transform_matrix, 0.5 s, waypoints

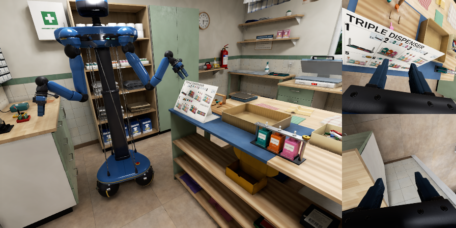R 324 -472 181, 22 -23 -95, 96 20 18, 69. L 331 630 324, 31 50 -81, 86 21 46, 46. Base. Camera 1664 17 555, -88 31 -36, 35 94 -5
right matrix: -0.146 0.964 0.224 0.324 0.952 0.198 -0.232 -0.472 -0.268 0.180 -0.947 0.181; gripper: 0.069
left matrix: -0.400 0.862 0.312 0.331 0.841 0.209 0.500 0.630 0.365 0.463 -0.808 0.324; gripper: 0.046
base: 0.000 0.000 0.000

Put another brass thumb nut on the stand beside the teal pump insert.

right matrix: -0.146 0.964 0.222 0.326 0.952 0.198 -0.233 -0.471 -0.268 0.177 -0.947 0.181
left matrix: -0.399 0.863 0.310 0.334 0.841 0.210 0.499 0.630 0.365 0.460 -0.809 0.323
base: -0.010 0.001 0.000
